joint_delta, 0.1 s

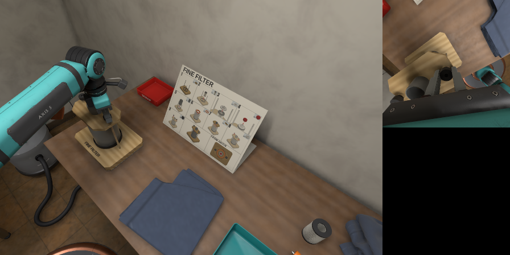R joints -11 -5 94 0 90 -138, 599 108 1057, 0 0 -100, -51 -86 0, 27. Base. Camera 281 -432 1654, 56 33 -76, 52 -85 1

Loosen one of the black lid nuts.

R499500500496504678511 B500500500
